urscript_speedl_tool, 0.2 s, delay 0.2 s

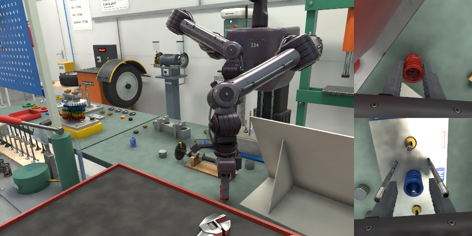R 211 379 1049, 0 100 0, 61 0 79, 45. L 119 461 669, 0 100 0, 9 0 100, 27. Base. Camera 1360, -2 32 95, 100 5 0

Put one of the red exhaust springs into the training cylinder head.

speedl(in_tool([0.031, -0.014, -0.175, 0.00, 0.00, 0.00]), a=5) # right
rq_move(150) # right
speedl(in_tool([0.001, 0.000, -0.212, 0.00, 0.00, 0.00]), a=5) # left
rq_move(252) # left
set_base([0.000, 0.000, 0.00])
